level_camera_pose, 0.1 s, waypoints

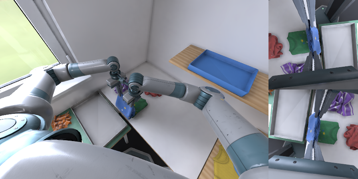R -19 611 336, -11 99 6, 71 3 70, 7. L -107 614 430, 6 99 -12, -71 -4 -70, 7. Base. Head 18 52. Camera 1593, 0 79 61, 100 0 0
R495653334489599506571503570007 L473654358506599488429496430007 B500500500 E500500

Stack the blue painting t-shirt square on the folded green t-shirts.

R503659342481598499571514569005 L481659365499598481430486430005 E501499
